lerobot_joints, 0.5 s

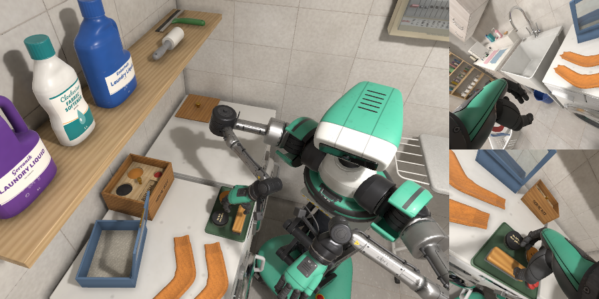R joints 119 52 -103 138 78 -115 132, 373 -204 85, -10 -9 -99, 59 -81 1, 48, tips 15 15 124, 23 78 125, 6 79 126, -10 41 66, -22 40 59. L joints 117 55 -79 124 71 -89 68, 491 136 222, 9 0 -100, -100 -1 -9, 29, tips 15 -25 125, 23 -69 125, 6 -69 125, -10 -40 67, -21 -39 59. Torso joints 194. Base. Camera 819 273 1043, -45 -56 -70, -78 63 0
{"right_j1.pos": 119.3, "right_j2.pos": 51.6, "right_j3.pos": -102.9, "right_j4.pos": 137.9, "right_j5.pos": 78.0, "right_j6.pos": -115.4, "right_j7.pos": 132.4, "right_grip.pos": 50, "right_thumb_x.pos": 15.0, "right_thumb_y.pos": 15.2, "right_thumb_z.pos": 124.4, "right_index_x.pos": 23.3, "right_index_y.pos": 78.2, "right_index_z.pos": 125.4, "right_middle_x.pos": 6.2, "right_middle_y.pos": 79.0, "right_middle_z.pos": 125.5, "right_ring_x.pos": -9.7, "right_ring_y.pos": 40.5, "right_ring_z.pos": 66.0, "right_little_x.pos": -21.6, "right_little_y.pos": 39.6, "right_little_z.pos": 59.4, "left_j1.pos": 116.7, "left_j2.pos": 54.6, "left_j3.pos": -79.1, "left_j4.pos": 123.5, "left_j5.pos": 71.3, "left_j6.pos": -89.3, "left_j7.pos": 68.2, "left_grip.pos": 31, "left_thumb_x.pos": 15.2, "left_thumb_y.pos": -24.7, "left_thumb_z.pos": 124.7, "left_index_x.pos": 23.4, "left_index_y.pos": -68.6, "left_index_z.pos": 125.1, "left_middle_x.pos": 6.3, "left_middle_y.pos": -69.4, "left_middle_z.pos": 125.1, "left_ring_x.pos": -10.2, "left_ring_y.pos": -40.3, "left_ring_z.pos": 66.6, "left_little_x.pos": -21.3, "left_little_y.pos": -39.3, "left_little_z.pos": 59.2, "t1.pos": 193.6, "forward.pos": 0.0, "left.pos": 0.0, "turn_left.pos": 0.0}

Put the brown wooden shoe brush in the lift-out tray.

{"right_j1.pos": 120.8, "right_j2.pos": 47.5, "right_j3.pos": -105.1, "right_j4.pos": 137.4, "right_j5.pos": 81.4, "right_j6.pos": -114.0, "right_j7.pos": 136.9, "right_grip.pos": 50, "right_thumb_x.pos": 15.1, "right_thumb_y.pos": 15.3, "right_thumb_z.pos": 124.4, "right_index_x.pos": 23.3, "right_index_y.pos": 78.2, "right_index_z.pos": 125.3, "right_middle_x.pos": 6.2, "right_middle_y.pos": 79.0, "right_middle_z.pos": 125.5, "right_ring_x.pos": -9.7, "right_ring_y.pos": 40.5, "right_ring_z.pos": 65.5, "right_little_x.pos": -21.5, "right_little_y.pos": 39.6, "right_little_z.pos": 59.4, "left_j1.pos": 116.6, "left_j2.pos": 54.7, "left_j3.pos": -79.1, "left_j4.pos": 123.6, "left_j5.pos": 71.3, "left_j6.pos": -89.2, "left_j7.pos": 68.2, "left_grip.pos": 30, "left_thumb_x.pos": 15.0, "left_thumb_y.pos": -24.1, "left_thumb_z.pos": 124.9, "left_index_x.pos": 23.4, "left_index_y.pos": -68.6, "left_index_z.pos": 125.1, "left_middle_x.pos": 5.8, "left_middle_y.pos": -69.4, "left_middle_z.pos": 125.4, "left_ring_x.pos": -10.3, "left_ring_y.pos": -39.9, "left_ring_z.pos": 65.8, "left_little_x.pos": -21.1, "left_little_y.pos": -39.2, "left_little_z.pos": 59.3, "t1.pos": 194.2, "forward.pos": 0.0, "left.pos": 0.0, "turn_left.pos": 0.0}
